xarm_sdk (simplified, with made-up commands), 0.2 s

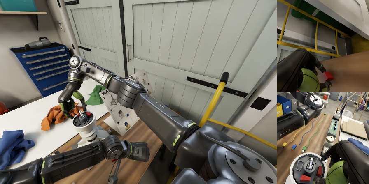R 529 -39 1046, -35 -8 -93, -20 98 -1, 28, tips 15 17 124, 15 76 125, 6 44 70, -10 40 62, -22 39 56. L 282 -216 822, 27 -26 -93, 69 72 0, 12, tips 15 -27 124, 15 -64 126, 7 -44 74, -9 -40 66, -22 -39 59. Base. Head -37 35. Camera 94 -54 1402, 65 -49 -58, -60 -80 0
right.set_servo_cartesian([528.6, -39.3, 1045.5, -179.3, -20.9, -168.6])
right.set_gripper_position(244)
right.move_thumb(14.9, 17.5, 124.1)
right.move_index(15.4, 75.6, 125.3)
right.move_middle(6.2, 44.4, 70.3)
right.move_ring(-10.3, 40.4, 62.2)
right.move_little(-21.5, 39.1, 56.2)
left.set_servo_cartesian([282.0, -215.9, 821.5, 180.0, 21.8, 136.4])
left.set_gripper_position(107)
left.move_thumb(15.3, -26.6, 124.4)
left.move_index(15.3, -63.7, 125.7)
left.move_middle(6.6, -43.7, 73.7)
left.move_ring(-9.4, -40.2, 65.7)
left.move_little(-21.5, -39.4, 59.2)
base.move(0.0, 0.0, 0.0)
head.move(-37.2, 35.4)

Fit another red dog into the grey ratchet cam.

right.set_servo_cartesian([528.9, -39.5, 1071.6, -179.8, -20.6, -177.1])
right.set_gripper_position(243)
right.move_thumb(15.0, 17.5, 124.1)
right.move_index(15.4, 75.8, 125.3)
right.move_middle(6.2, 43.7, 73.8)
right.move_ring(-10.4, 40.3, 64.1)
right.move_little(-21.0, 38.6, 58.5)
left.set_servo_cartesian([282.1, -215.9, 821.6, 180.0, 21.7, 136.4])
left.set_gripper_position(0)
left.move_thumb(15.3, -30.5, 124.4)
left.move_index(16.3, -57.7, 125.8)
left.move_middle(6.6, -43.7, 73.8)
left.move_ring(-9.4, -40.3, 65.7)
left.move_little(-21.4, -39.4, 59.3)
